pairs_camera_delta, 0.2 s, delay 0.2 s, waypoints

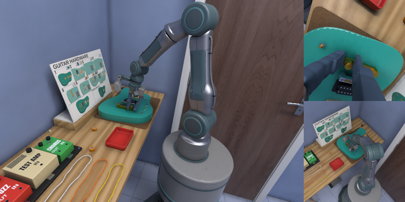R -133 37 976, -27 84 47, -96 -27 -7, 24. Base. Camera 575, 9 -88 -47

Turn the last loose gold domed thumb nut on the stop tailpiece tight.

position x=-5 y=-10 z=+17 rotation rx=-0.5 ry=-0.1 rz=+0.2 | base forward=+0 left=+0 turn_left=+0.0
